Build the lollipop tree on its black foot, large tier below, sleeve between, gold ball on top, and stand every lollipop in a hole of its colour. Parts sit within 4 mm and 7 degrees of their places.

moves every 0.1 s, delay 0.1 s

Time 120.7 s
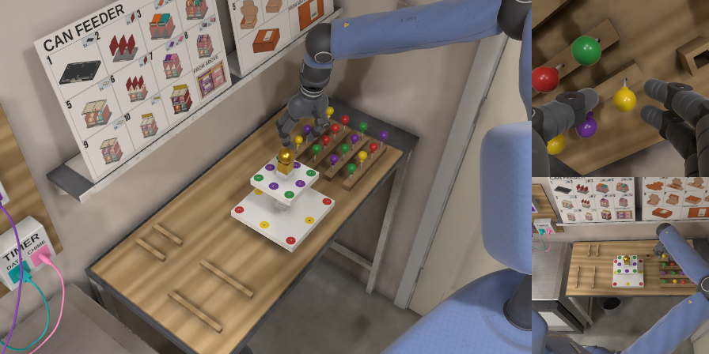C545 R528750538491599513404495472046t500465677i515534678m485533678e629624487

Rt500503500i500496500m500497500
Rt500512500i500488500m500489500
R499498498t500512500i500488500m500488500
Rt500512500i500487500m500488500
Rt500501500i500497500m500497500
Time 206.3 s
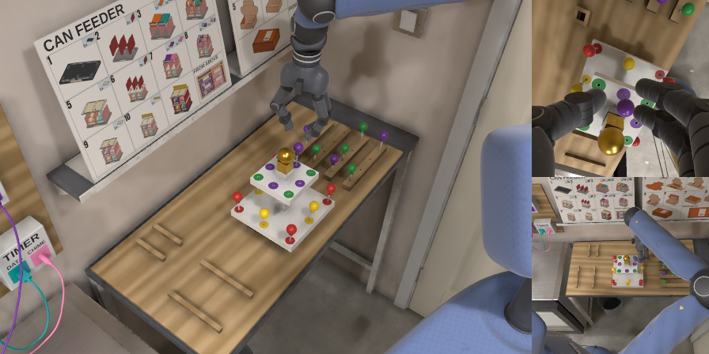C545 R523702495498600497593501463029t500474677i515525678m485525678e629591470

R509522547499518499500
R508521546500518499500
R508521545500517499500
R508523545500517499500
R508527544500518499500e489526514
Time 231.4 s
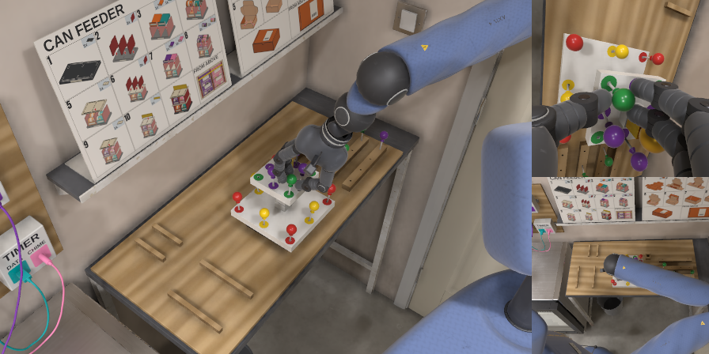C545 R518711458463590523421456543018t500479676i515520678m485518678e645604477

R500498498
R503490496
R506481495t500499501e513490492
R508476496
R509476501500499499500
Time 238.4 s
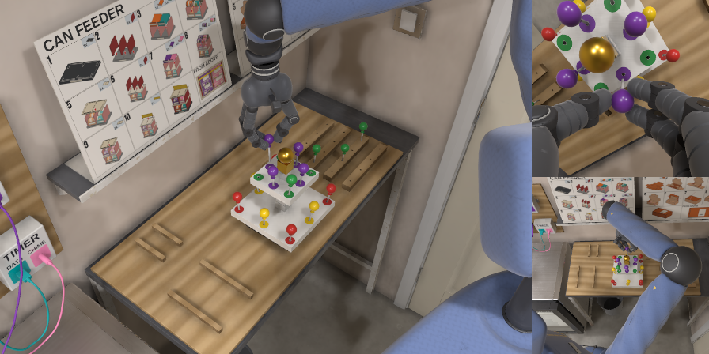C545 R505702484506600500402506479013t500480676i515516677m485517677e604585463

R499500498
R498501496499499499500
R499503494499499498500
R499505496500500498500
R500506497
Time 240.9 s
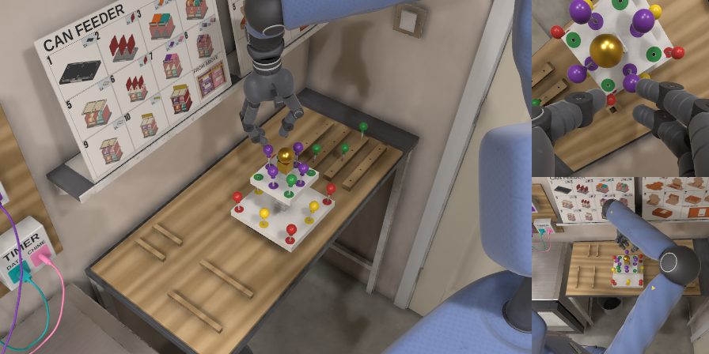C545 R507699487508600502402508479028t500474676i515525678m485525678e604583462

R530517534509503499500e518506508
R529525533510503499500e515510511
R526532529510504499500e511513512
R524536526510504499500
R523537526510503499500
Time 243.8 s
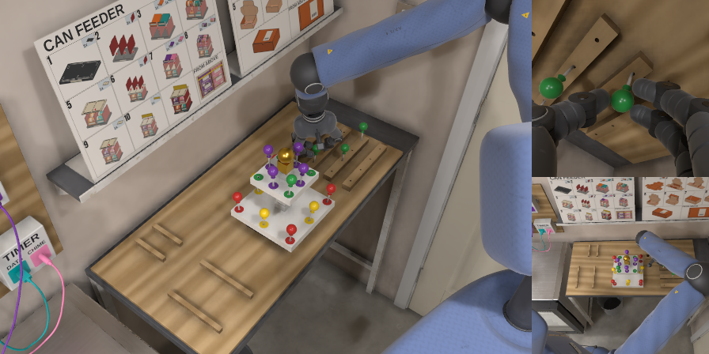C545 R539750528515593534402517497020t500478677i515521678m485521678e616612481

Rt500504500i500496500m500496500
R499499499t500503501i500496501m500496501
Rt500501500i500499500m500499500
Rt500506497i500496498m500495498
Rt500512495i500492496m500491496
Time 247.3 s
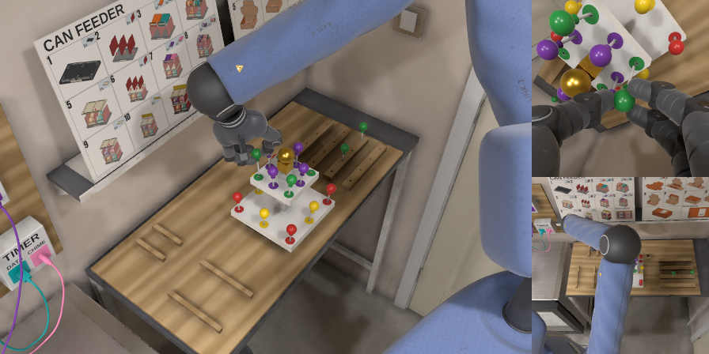C545 R497702472526588539404529499011t500483675i515516677m485517678e569571435

R500506498
R500506498501499501500
R500505498
hold
hold
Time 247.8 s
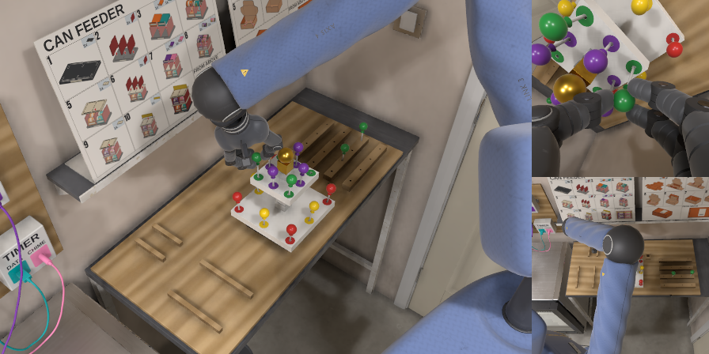C545 R497706472524588540404527498011t500483675i515516677m485517678e570572437

hold
hold
R500505499t500507498i500495499m500494498e495504500
R500510499t500501500i500499500m500499500
R499507499t500499500i500501500m500501500
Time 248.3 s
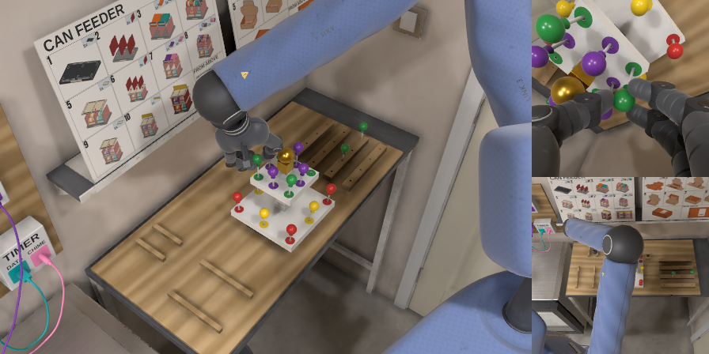C545 R498708472524588540404527498012t500483676i515517678m485517678e570573437

Rt500498500i500502500m500502500
R500499498t500497499i500504499m500504499
Rt500495500i500506500m500505500
Rt500494500i500506500m500505500
R498497498
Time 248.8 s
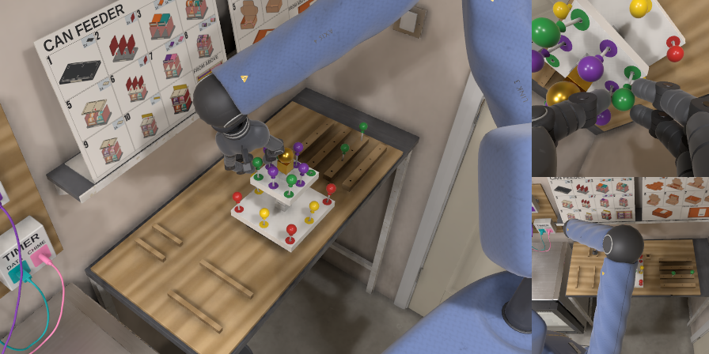C545 R498709472524588540404527498022t500478676i515522677m485522678e569574437

R496490495
R495482491
R498475493
R503473499500501500500t500499500
R516477512498503504500e529490507
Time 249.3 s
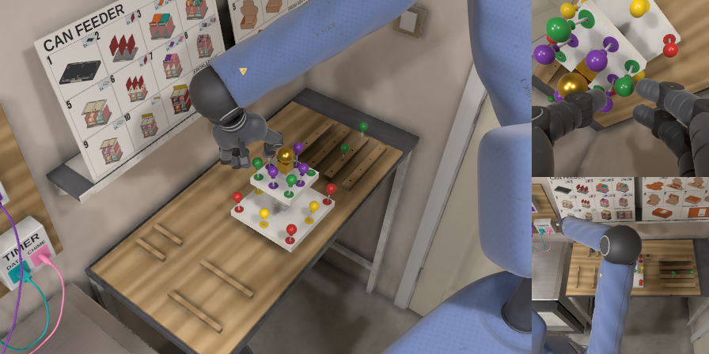C545 R496701470524588540404527498028t500474676i515525678m485525678e570571435

R529482525496505507500e550492521
R539486534495506509500e564497530
R542490536495506510500e568503532
R541499534495507511500e568509533
R539507532496507511500e566516533
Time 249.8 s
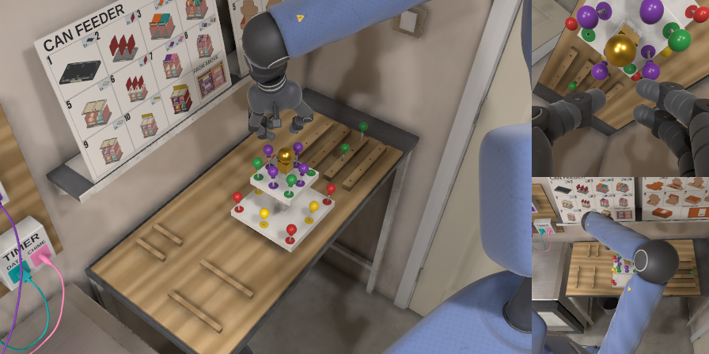C545 R514694485514594531401513506029t500473676i515525678m485525678e597567444

R536517530496507510500e561523533
R534526529496506510500e557528532
R532532527497506510500e555531531
R531534525498506511500e553534528
R530535524498506511500e553536525
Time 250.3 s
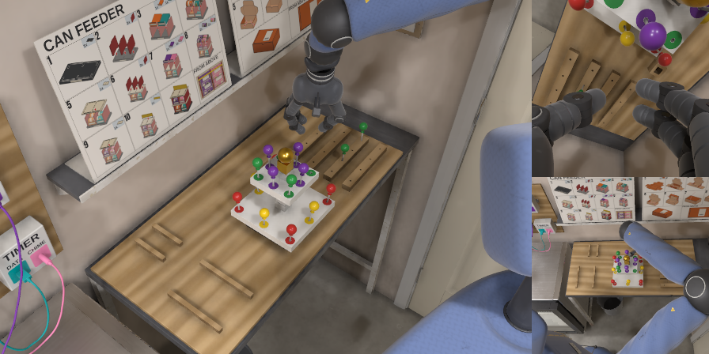C545 R532707501498597524402494518029t500473676i515525678m485525678e629579460

R530534524498506510500e553538522
R530534525498506510500e552539519
R530535524498506511500e553540515
R531535524499506511500e553541512
R530535524499506511500e552543509
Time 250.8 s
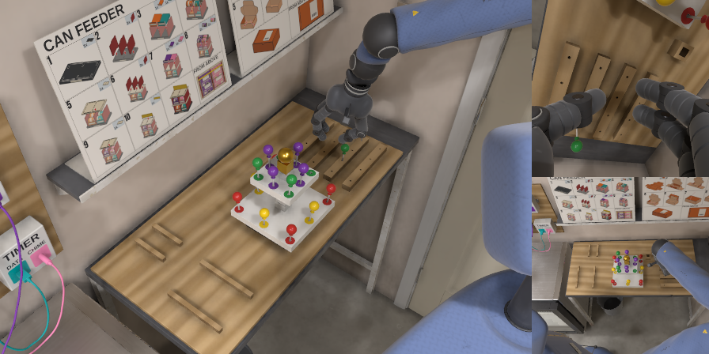C545 R549727514482596521407477529029t500473676i515525678m485525678e657597470

R530535524499506511500e550544506
R527533523500505510500e547543504
R518527518501504507500e535541505
R507523511501503504500e522541508
R498519506500501502500e511538510
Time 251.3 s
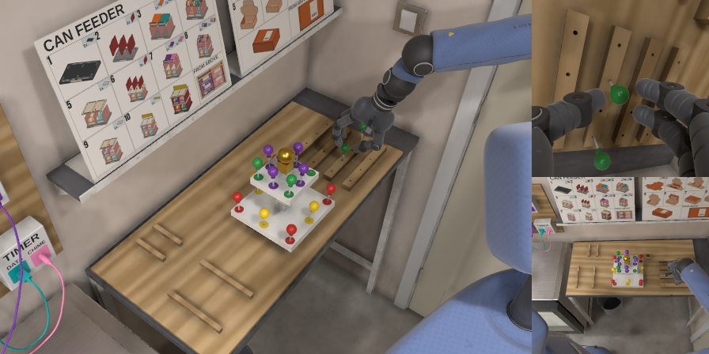C545 R562745526469592522415463538029t500473676i515525678m485525678e680618473

R495515504e506531509
R496508502e502519506
hold
hold
hold
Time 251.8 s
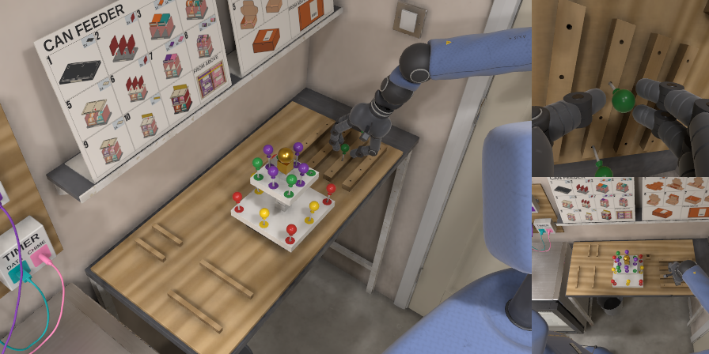C545 R561751528468592522416462538029t500473676i515525678m485525678e683630477

Rt500503500i500497500m500496500
Rt500510500i500490500m500490500e503507501
R499498498t500501500i500499500m500499500e505510501
Rt500505499i500496499m500496499e503509501
Rt500503500i500496500m500495500
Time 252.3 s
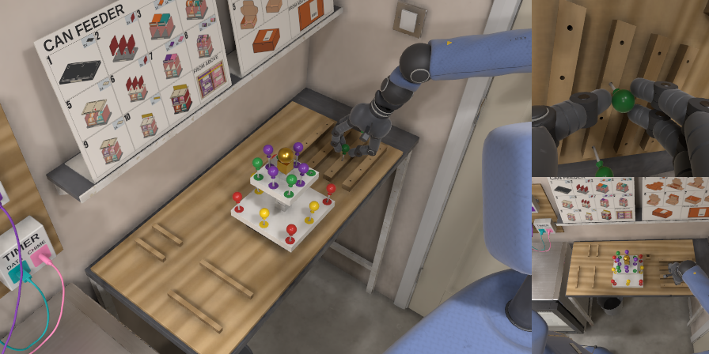C545 R561751528468592522416462538019t500478676i515520678m485520678e684632477

Rt500503501i500496501m500496501
Rt500497501i500502501m500497501
Rt500503499i500498499m500499499
Rt500509496i500494497m500495497
Rt500507498i500495498m500497498
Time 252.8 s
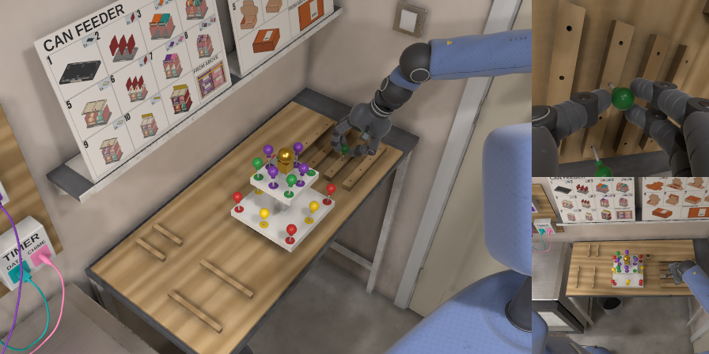C545 R560750528468592522416462538014t500480676i515519678m485516678e684633477

R499497499t500506498i500494498m500496498
R499487499t500506498e506504499
R499476498t500507497i500493498m500494498
R498469495
R495465490
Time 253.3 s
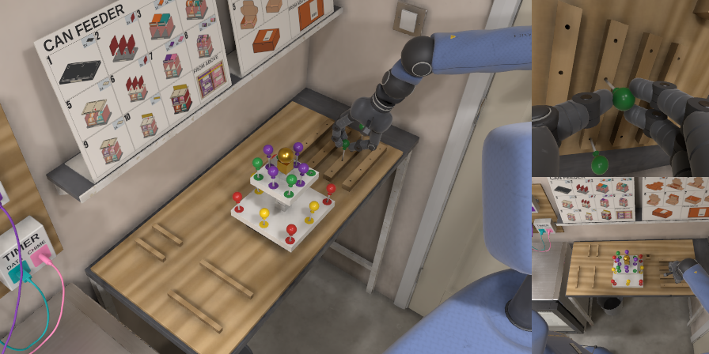C545 R560744528468592522416461538012t500482676i515518678m485515677e686633476

R488465478501501500500
R482468466500501500500e494482497
R478468460500501501500t500507498e490480497
R477468458500502501500t500508497i500492497e489480497
R478469458e488481497
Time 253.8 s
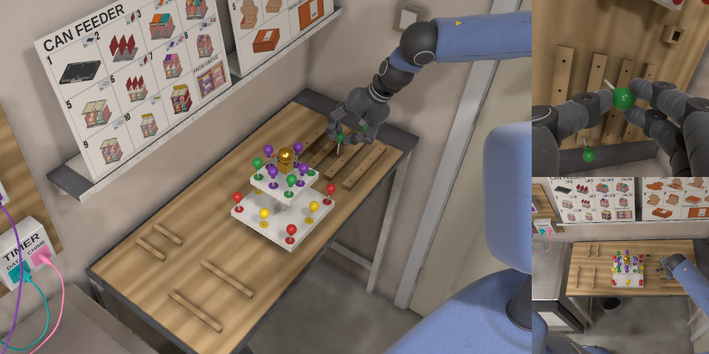C545 R552727513467591524417460539012t500482676i515518678m485515677e684623474

R478469459499501500500e486480497
R478469458499501501500t500509497i500491497m500494498e486479496
R478468458t500510496i500490496m500493497e485477495
R479468458500501501500t500509497i500491497m500494498
R478469458t500510496i500490496m500493497
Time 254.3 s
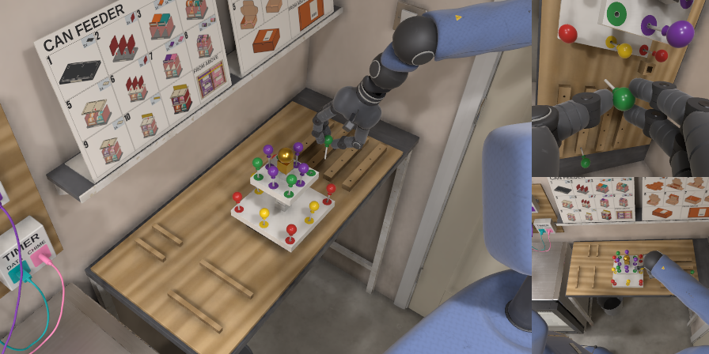C545 R541711492466591525419459541011t500482675i515518678m485514677e675610471

R480473462499501500500t500511496
R482479467499502500500e483481495
R488494478m500493498e489491499
R494506488t500507498i500493498m500496499e496502504
R498508496e501507505
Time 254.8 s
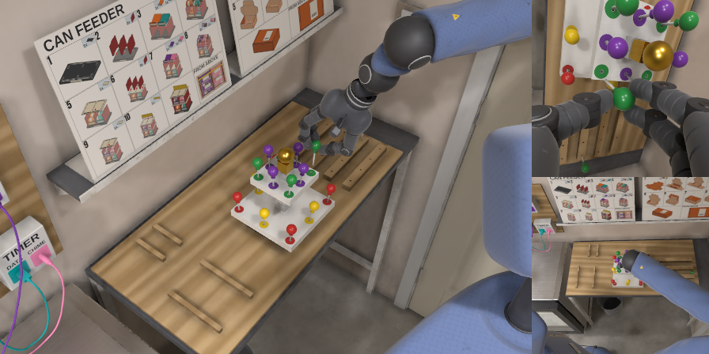C545 R532702476467591525420458543011t500482676i515518677m485514677e665599469

Re504505502
hold
R499498497
R499499497500500501500
R500500499498499502500
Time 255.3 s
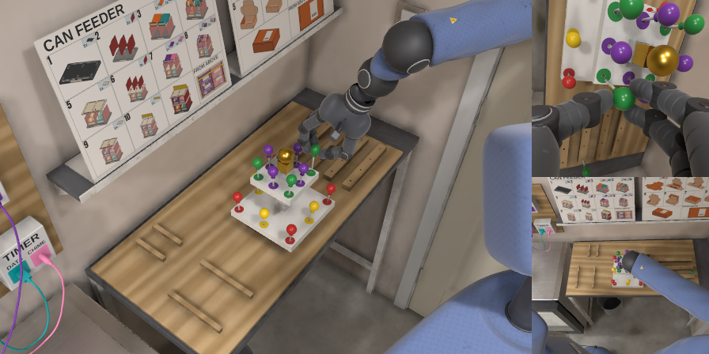C545 R532703476466591525420458544012t500482676i515518678m485515677e664600470

R501502500497498503500
R501504500
R500506499499500501500
R499505498499500501500
R499505498
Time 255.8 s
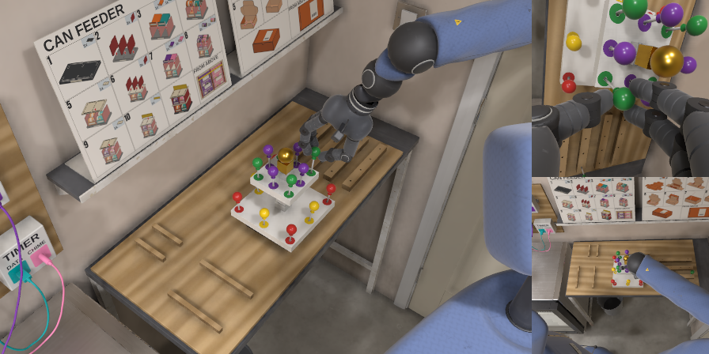C545 R532706476463590521421457544012t500482676i515518678m485515677e668604471

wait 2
R499499498
hold
R499500498t500505498i500494498m500497499
R499504499t500502499i500498499m500499499
R499508499t500499500i500501500m500501500
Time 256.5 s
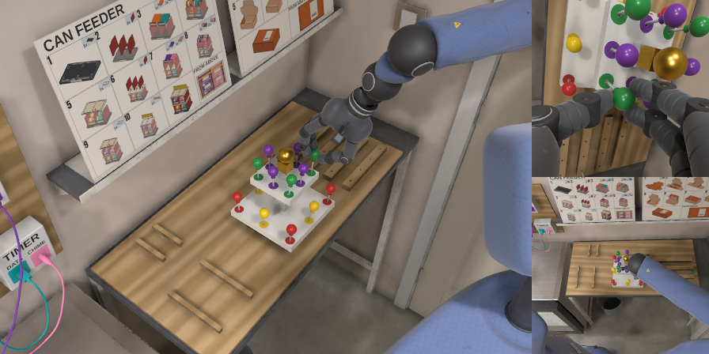C545 R532707476462590521421457544012t500482676i515518678m485515677e668606472

R499507498t500498500i500502500m500502500e500503502
R500502498t500497500i500503500m500503500e501501500
Rt500496500i500504500m500505500
Rt500495500i500506500m500508500
Rt500496500i500503500m500506501
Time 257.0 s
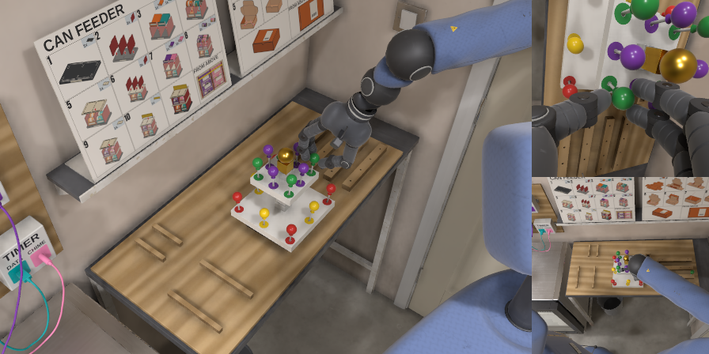C545 R532710476462590521421457544019t500478676i515522678m485518677e667606472

R500497499t500497500m500504501
R503489497
R507480495m500501500
R508476497500500499500
R507478504500501498500
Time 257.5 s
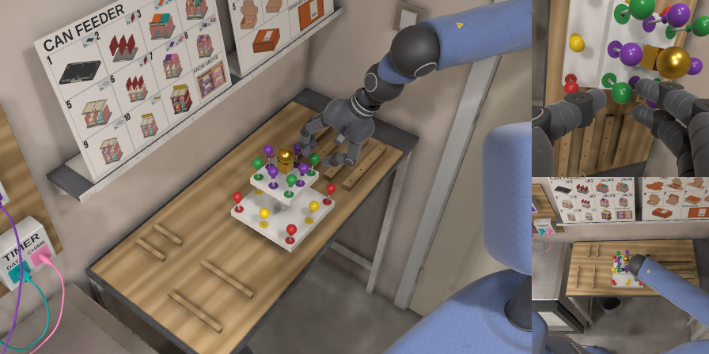C545 R534706475462590521421457544028t500474676i515525678m485524678e670605471

R510493518499504496500e506498497
R515508532497506494500e503504501
R519518542496508493500e501509505
R521521545496508492500e498511507
R522522545497508492500e496511508
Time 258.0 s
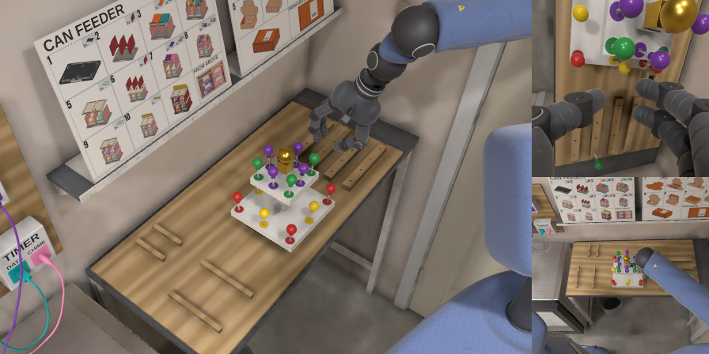C545 R542705487471594520422465552028t500474676i515525678m485525678e672604470

R522522545497509492500e493511508
R522521545497509492500e491511509
R522522545496508492500e489511510
R522522545496508493500e487511510
R522522546496509493500e484512511
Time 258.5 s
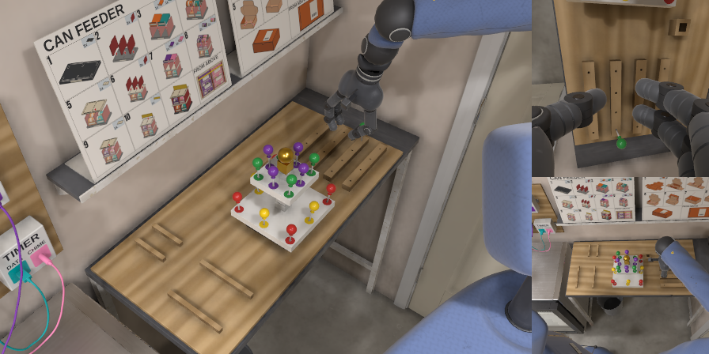C545 R555718512487598514427481565028t500474676i515525678m485525678e668610474

R522522546496509493500e481513512
R522521546496508493500e478513512
R522522545495508493500e474514513
R521522545495508493500e471515513
R519523541496507494500
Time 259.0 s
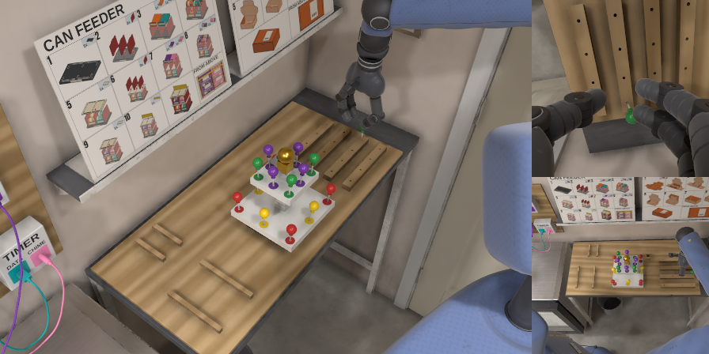C545 R568730537500600505436496577028t500474676i515525678m485525678e658616480

R517524534497506495500
R511525519499504497500
R505526506
R502523499e496515506
R501519498e495512505
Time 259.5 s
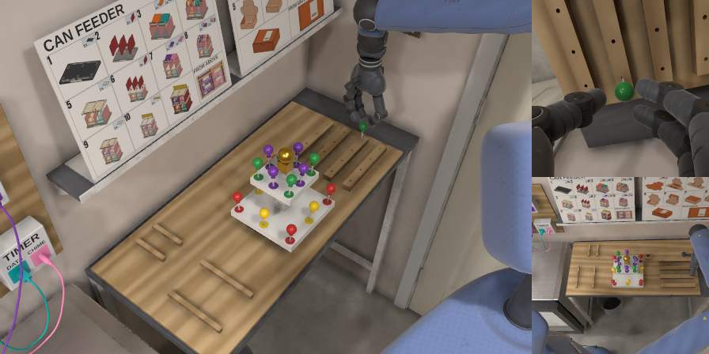C545 R576744552507600498444505583028t500474676i515525678m485525678e649625485

R499509498
hold
R499498498500500500500
hold
Rt500503500i500496500m500496500
R500499499t500510500i500490500m500490500
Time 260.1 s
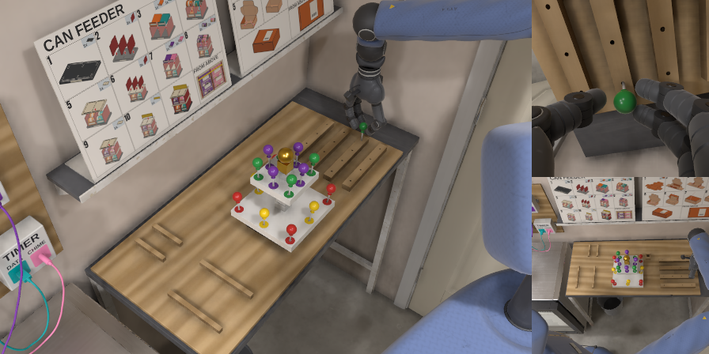C545 R576750551507600499444505582028t500474676i515525678m485525678e649627486

Rt500503499i500498499m500498499
Rt500501500i500498500m500498500
R499498499t500501500i500498500m500498500
Rt500507499i500493499m500494499
Rt500512496i500490497m500490497
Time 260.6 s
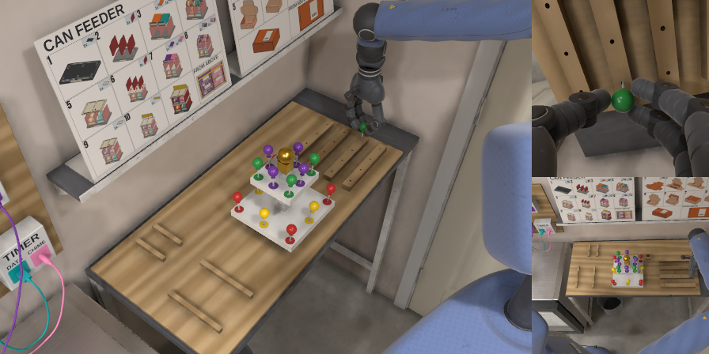C545 R576750552507600499444505582018t500479676i515519678m485519678e649627486

Rt500513495i500490496m500490496
R500496499t500513495i500490496
R500487499m500491497
R499477498
R496469496
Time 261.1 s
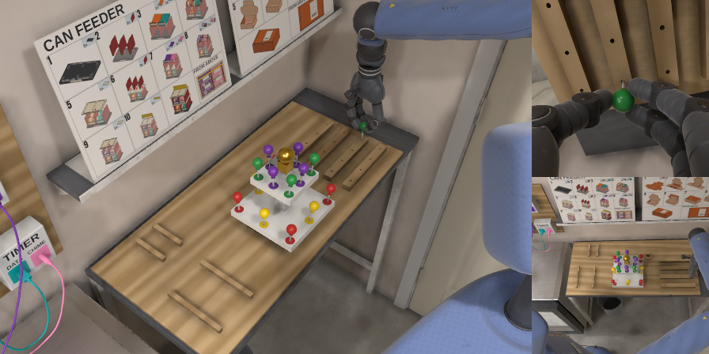C545 R576748552507600499444505582013t500481676i515517678m485516677e649626486

R492466492e494484495
R481470481500501499500
R470474471
R464476465e481486497
R463475464500501499500e475474492
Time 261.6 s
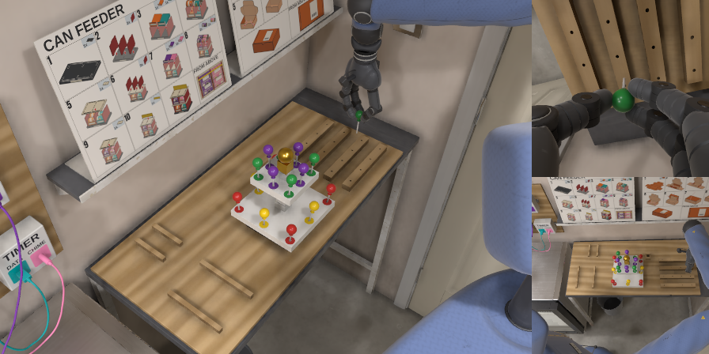C545 R568733545508600499444505583013t500481676i515517678m485516677e646618483

R463475463e472474491
R463475463499501499500e475481493
R464476464499501499500e475485494
R463476464e470476488
R463477464500501499500e470476487
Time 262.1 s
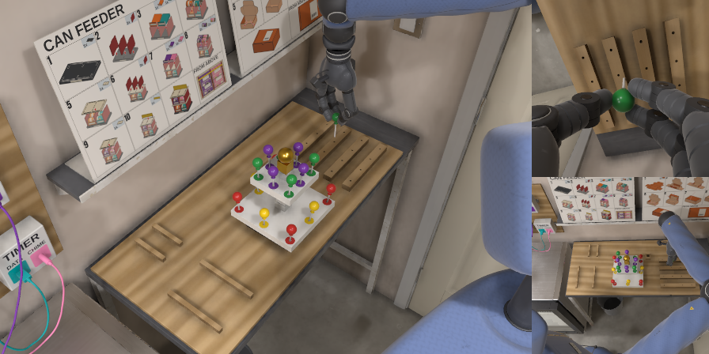C545 R549721526509600499446506584013t500481676i515517678m485516677e634605478

R463474464500502499500e472482489
R463475463e474488492
R463476464499501500500e472487490
R463476464e467477482
R463476464500501499500e467477480
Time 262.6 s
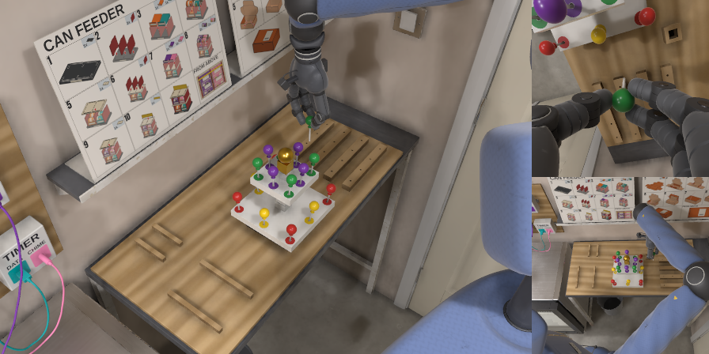C545 R529708508511599499448506585013t500481676i515517678m485516677e619593471

R465479466500501499500e470486485
R470484470e475494491
R481497481499501500500e484502498
R490508490
R497509496
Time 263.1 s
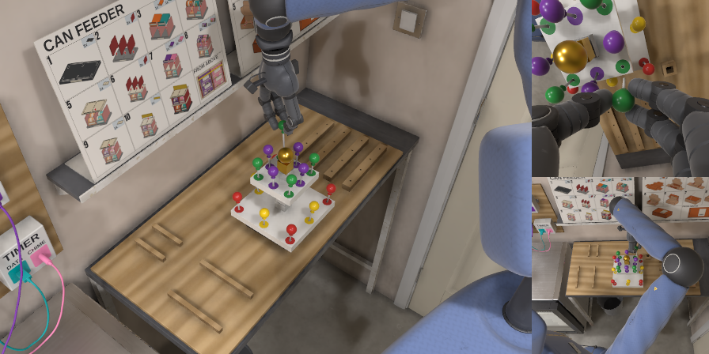C545 R512700492512599499449507586013t500481676i515517678m485516677e605585463

hold
hold
hold
hold
R499501499498500500500
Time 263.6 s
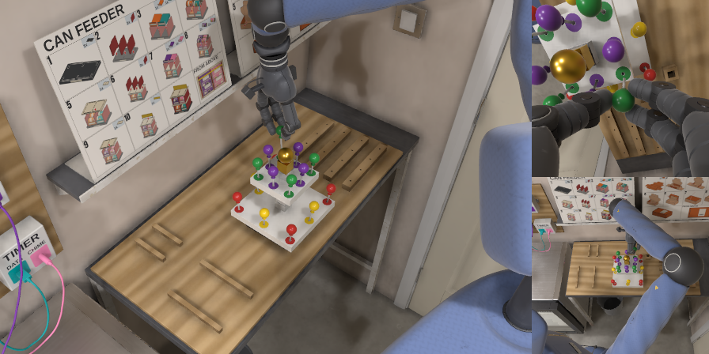C545 R512702492512599499449507586013t500481676i515517678m485516677e604587464

R499503499495500500500
R499504499
R499505499498500500500
R499506498
R500506498
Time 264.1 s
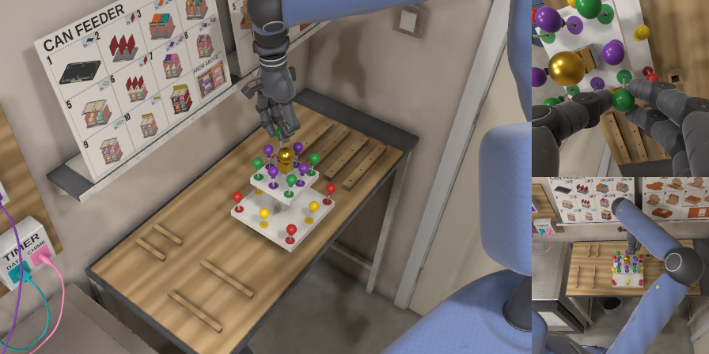C545 R511705492511599494449511585013t500481676i515517678m485516677e604589466

R500504498
hold
hold
hold
R499504498t500506498i500495499m500496499
R500509498t500501500i500499500m500499500
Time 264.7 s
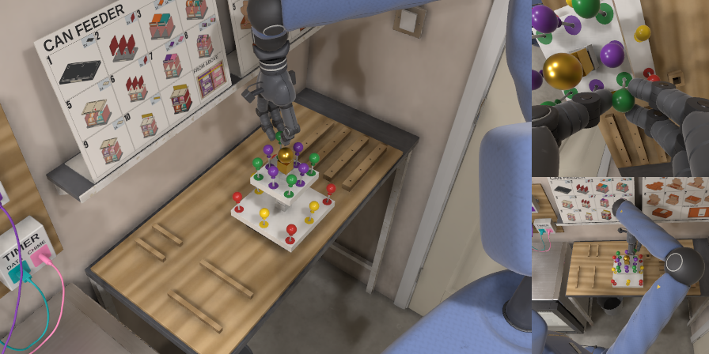C545 R511707492511599493449512585013t500481676i515517678m485516677e604590467

R500507498t500499500i500501500m500501500
Rt500497500i500503500m500503500
Rt500497500i500504500m500504500
Rt500495500i500506500m500506500
Rm500505500
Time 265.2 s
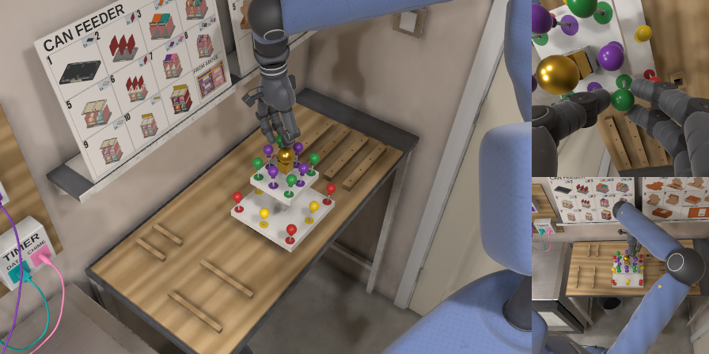C545 R512710492511599493449512585019t500478676i515520678m485519678e604592468

R499497499
R498489500m500502500e496495496
R496479498t500499500e495489491
R491471488502498501500
R486469477504496503500
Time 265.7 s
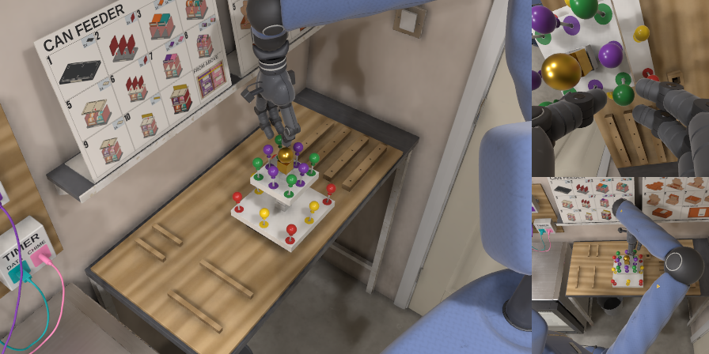C545 R511705492511599493449512585028t500474676i515525678m485525678e603589466

R482469467505494504500
R480473462505493505500e503484488
R478489458505492507500e502491493
R477506456505491507500
R479523460505491507500
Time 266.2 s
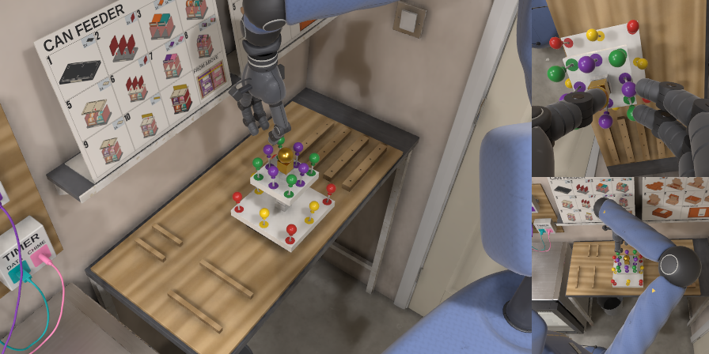C545 R501692476503600503440499580029t500474676i515525678m485525678e605580460

R480533464504492507500
R482538465504493507500e489518512
R482538465503493507500e486517510
R483538465503493507500
R486539469503493507500
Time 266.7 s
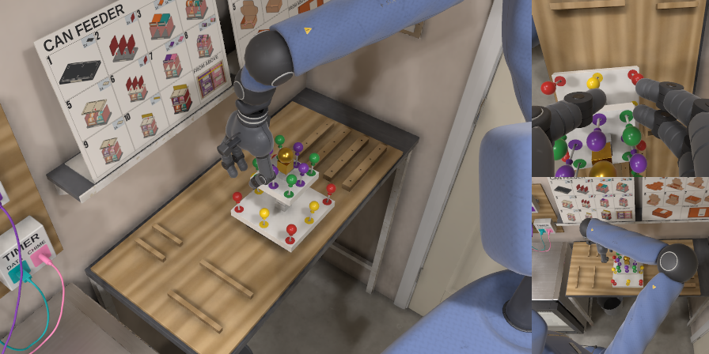C545 R490709457491599512429485569029t500474676i515525678m485525678e599587463

R495542484503494505500e492526516
R506543501502496504500e501527518
R513537512e510525519
R516528517e514521517
R512515514e512513511
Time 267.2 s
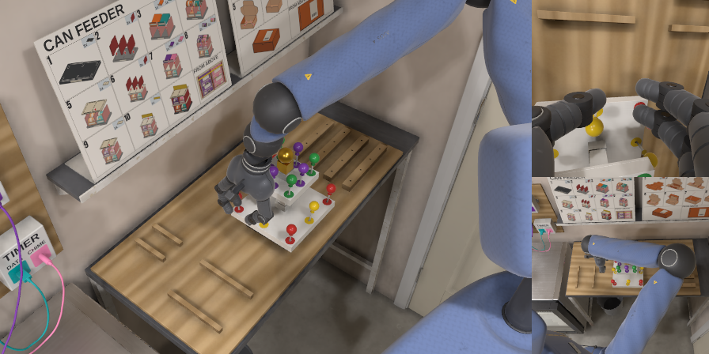C545 R489731452482597515425476562029t500474676i515525678m485525678e596598471

R507506509
R504500505
R504499504
hold
hold
